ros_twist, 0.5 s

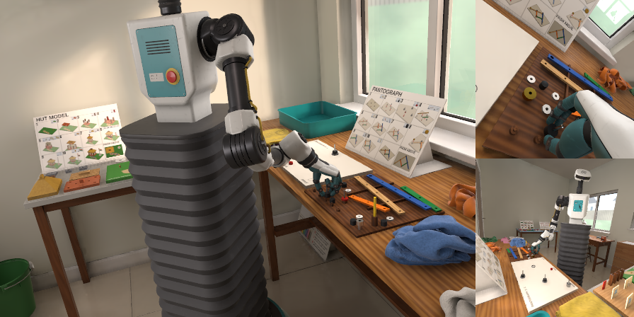R 191 -378 25, 0 0 -100, 56 -83 0, 15, tips 15 31 124, 24 60 125, 6 61 124, -10 40 63, -21 40 57. Base. Camera -1037 -737 634, 82 46 -34, 45 -89 -12

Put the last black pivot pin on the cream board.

twist: {linear: {x: 0.076, y: 0.025, z: 0.062}, angular: {x: 0.00, y: 0.00, z: 0.29}}
gripper: {position: 0.000}
thumb: {thumb_x: 0.000, thumb_y: 0.002, thumb_z: 0.001}
index: {index_x: 0.000, index_y: 0.000, index_z: 0.000}
middle: {middle_x: 0.000, middle_y: 0.000, middle_z: 0.000}
ring: {ring_x: 0.000, ring_y: 0.000, ring_z: -0.008}
little: {little_x: 0.000, little_y: 0.001, little_z: -0.006}
cmd_vel: {linear: {x: 0.000, y: 0.000}, angular: {z: 0.000}}
